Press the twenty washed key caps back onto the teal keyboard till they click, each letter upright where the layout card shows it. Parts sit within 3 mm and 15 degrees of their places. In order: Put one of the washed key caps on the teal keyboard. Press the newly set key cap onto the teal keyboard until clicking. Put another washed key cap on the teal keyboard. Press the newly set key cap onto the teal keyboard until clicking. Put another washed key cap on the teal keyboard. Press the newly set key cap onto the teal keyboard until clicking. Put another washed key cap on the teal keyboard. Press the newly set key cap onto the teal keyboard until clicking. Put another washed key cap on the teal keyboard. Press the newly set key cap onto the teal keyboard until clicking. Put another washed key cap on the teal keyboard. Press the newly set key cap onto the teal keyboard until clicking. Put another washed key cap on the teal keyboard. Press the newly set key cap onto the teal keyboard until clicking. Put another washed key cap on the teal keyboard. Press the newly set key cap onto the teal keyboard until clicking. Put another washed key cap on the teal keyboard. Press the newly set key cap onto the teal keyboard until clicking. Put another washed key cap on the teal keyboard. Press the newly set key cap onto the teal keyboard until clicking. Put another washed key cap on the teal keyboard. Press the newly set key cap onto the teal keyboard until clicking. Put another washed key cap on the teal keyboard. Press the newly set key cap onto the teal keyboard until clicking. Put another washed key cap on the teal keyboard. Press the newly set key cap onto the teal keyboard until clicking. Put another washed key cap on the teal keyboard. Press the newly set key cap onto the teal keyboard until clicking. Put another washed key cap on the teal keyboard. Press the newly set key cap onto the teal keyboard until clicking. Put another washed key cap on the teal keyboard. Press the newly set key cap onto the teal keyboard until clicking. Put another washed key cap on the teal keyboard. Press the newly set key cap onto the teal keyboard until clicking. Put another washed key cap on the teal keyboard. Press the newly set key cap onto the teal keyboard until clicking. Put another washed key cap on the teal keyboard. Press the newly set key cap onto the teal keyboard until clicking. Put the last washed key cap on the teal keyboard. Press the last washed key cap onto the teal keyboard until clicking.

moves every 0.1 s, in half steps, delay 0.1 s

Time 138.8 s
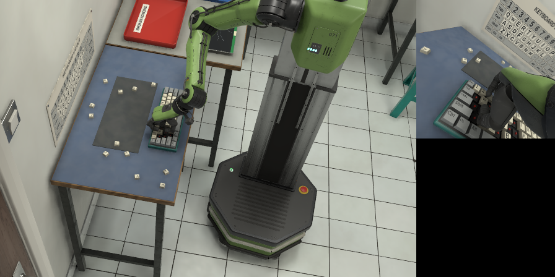C552 R495872541501600500401501513010t518529606i518565608m506543574r490540566e527796607

R504510500
R500510500501500498500
R500510500
R500512500501500498500
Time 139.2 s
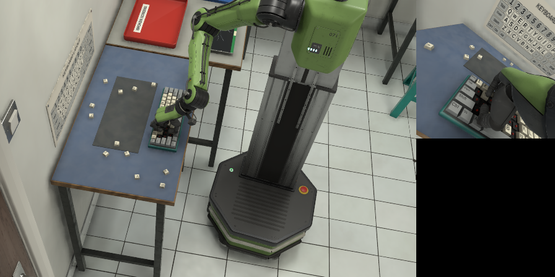C552 R498873541503600501401503513010t518529606i518565607m506543574r490540566e529797607

R502512501i499500501
hold
Ri499500502
Ri499500503
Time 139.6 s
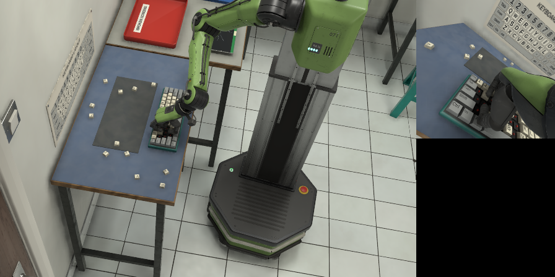C552 R498874541503600501401503513010t518529606i518564606m506543574r490540566e529798606

hold
R502498501500500500500
R503480499501500503500i499501503
R497470494500506504500t499492501i498509501
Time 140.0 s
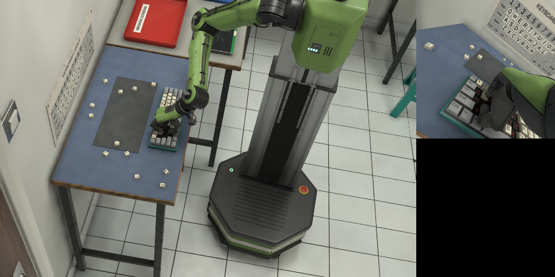C552 R498872541502600501401502513010t518529606i517565609m506543574r490540566e528796607

R489472483501516507500i499507499
R479484472502524505500t499494501
R468496467502530505500t500498499
R460500464500534504500t500500499i500500499
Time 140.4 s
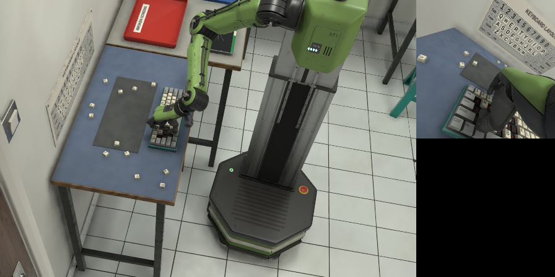C552 R494868537499600501403498526020t517522607i517572608m506543574r490540566e528799603

R459500466500534504500
R458500468501534503500
R459502471501534503500
R458504472501536503500
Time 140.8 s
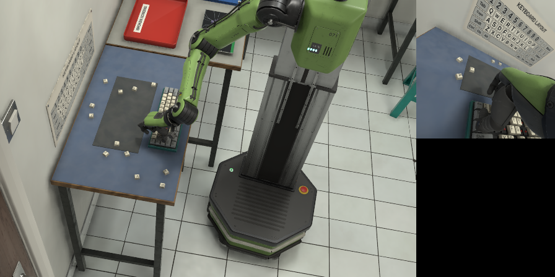C552 R485869530497600502413496549020t517522606i517571607m506543574r490540566e528806589

R459508475500536500500
R458510477500534500500
R460510478500534500500
R460510478500534500500
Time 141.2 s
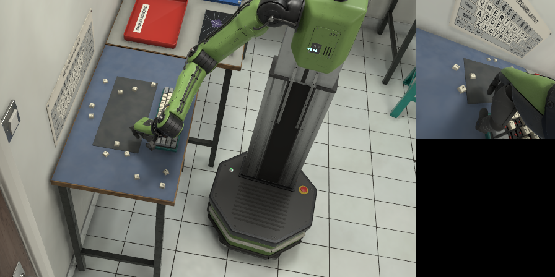C552 R477871524497600503428496570020t517522606i517571607m506543574r490540566e527809574

R459510480498534499500
R460508481497534501500
R464506483497534501500
R468506487498530499500
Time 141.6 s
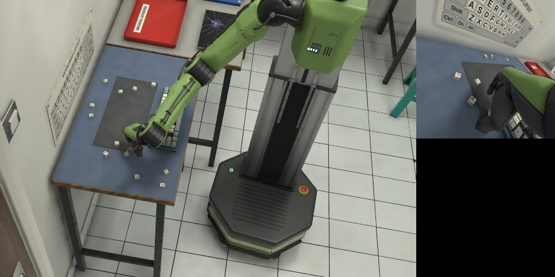C552 R468873520498600503448497586020t517522606i517571607m506543574r490540566e524808558

R477504492498524499500
R489502496498514499500
R496500498
hold
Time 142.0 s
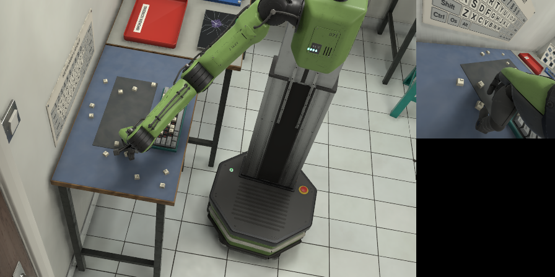C552 R464874518500600502461498592020t517522606i517571607m506543574r490540566e522804546

R499498502499500502500
hold
R500500500
R502504501
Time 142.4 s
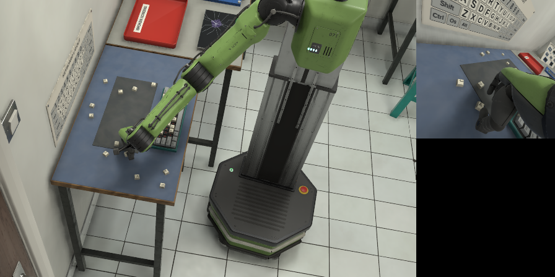C552 R464874518499600502462498592020t517522606i517571607m506543574r490540566e522804547

R502512501e500512500
R500520500e500520500
R501516498e498520499
hold
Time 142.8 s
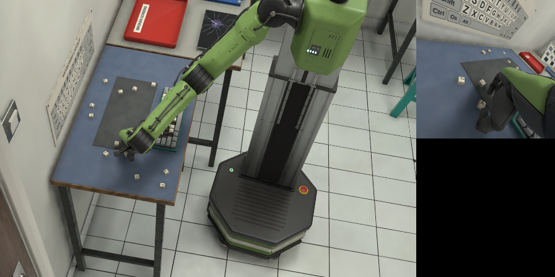C552 R464877518499600502461498592020t517522606i517571607m506543574r490540566e522807547

R500500500
hold
hold
hold
R500506500t501505500i501495500
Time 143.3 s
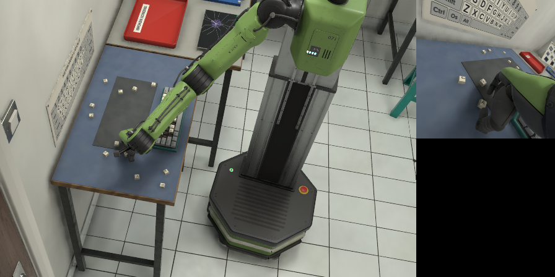C552 R464877518499600501461498592020t517522606i517571607m506543574r490540566e522807547

R500512500
R500514500498502499500
R500514500t500502500i500498500
R500510500
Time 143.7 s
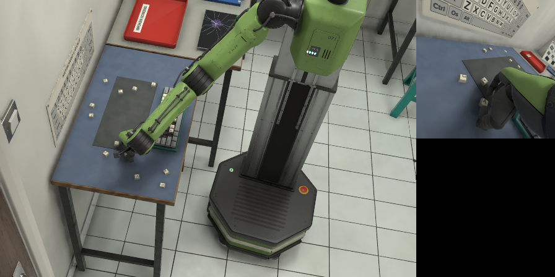C552 R464879518500600501462499592014t518527606i518567607m506543574r490540566e522807546

R500506500t499498500
R500502500500500500500t500501499i501496499m500500499r500500499
Rt500499500i500499500m500500501r500500501
Rt500503499i500497499m500500499r500500499
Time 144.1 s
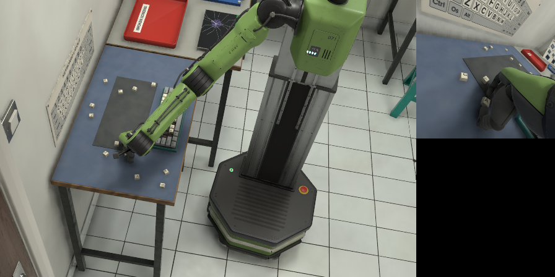C552 R464881518500600500462500593012t517527606i518564607m506543573r490540565e522807545

Rt500504501i500496501m500500501r500500501
Rt500504500
Rt500504501i500496501
Rt500503500i501495500
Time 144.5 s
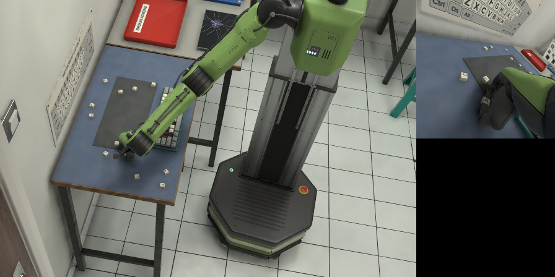C552 R464881518500600500462500593006t517531607i518560608m507543574r490540566e522807545

Rt500503500i501495500
Rt500499499i500498499
Rt500502497i500496497m500500498r500500498
Rt501504497i501496497m500500497r500500497
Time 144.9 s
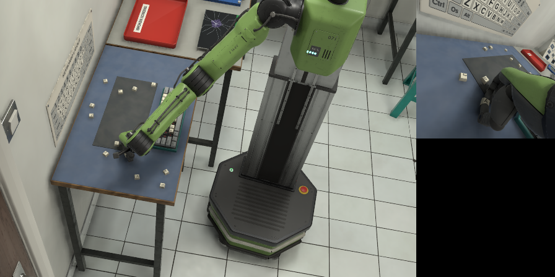C552 R464880518500600500462500593005t517531607i518559609m507543574r490540566e522806545

Rm500500497
Rt500505498i501494498m500500497r500500497
Ri501494497m500500497r500500497
Rm500500497
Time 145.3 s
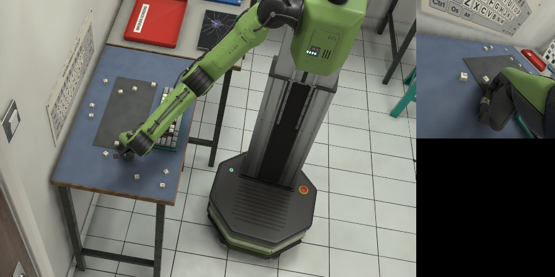C552 R464881518500600500462500593004t518532607i518559608m507543570r490540562e522807545

Rm500500497r500500497
R501492498
R501476498504500502500m500500497r500501497
R504466500504494502500
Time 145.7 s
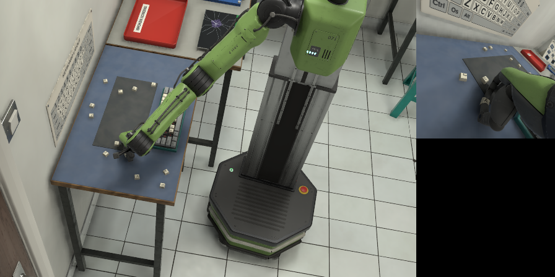C552 R464878518500600501462499593004t518532607i519559608m507543567r490540559e522807546

R511468501504482502500m500500497r500501498
R523476508504472502500
R534478512502464501500
R542480514502462501500m500501499r500501499
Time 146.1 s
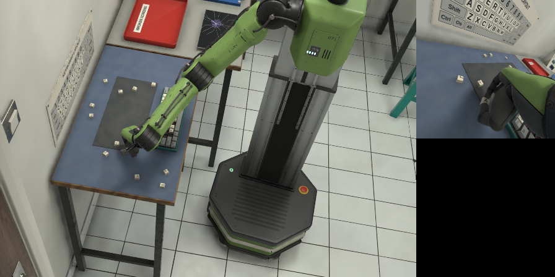C552 R469873520498600503446496584004t518532607i519559608m507543564r490541557e523810558

R546482516502460501500
R547484519502460501500
R548486520500462500500
R549488522500462500500
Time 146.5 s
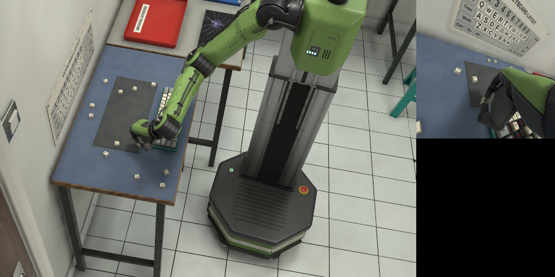C552 R477869523496600503426495568005t518532607i519559608m507544563r490542556e525811571

R550490525500460500500
R553496529499460497500
R551500532499462497500
R548504533500462496500
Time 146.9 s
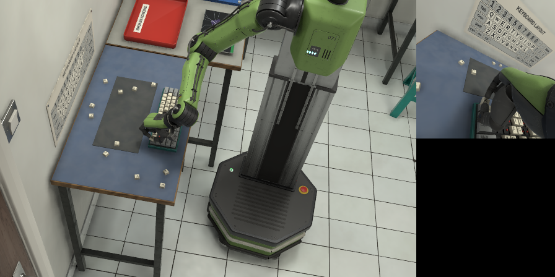C552 R488867529496600502410496544005t518532607i519559608m507544563r490542556e527809587

R546508532498462495500
R537514527498466495500
R524518522498474495500
R513518514500484496500
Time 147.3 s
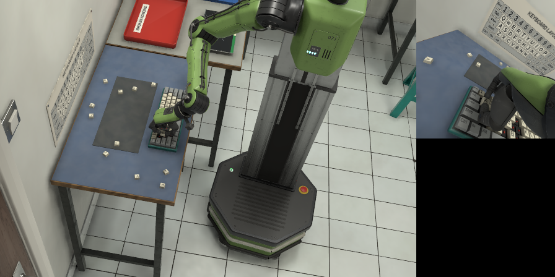C552 R496870536499600500402499517005t518532607i519559608m507544563r490542556e527801603

hold
hold
R503500499
hold
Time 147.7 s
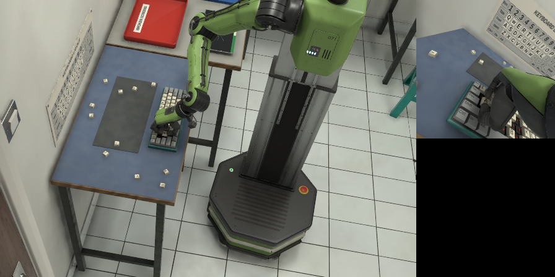C552 R497871537500600500401500515005t518532607i519559608m507544563r490542556e527801604

R500502500
R500506500
R501508498501502498500
R501508498
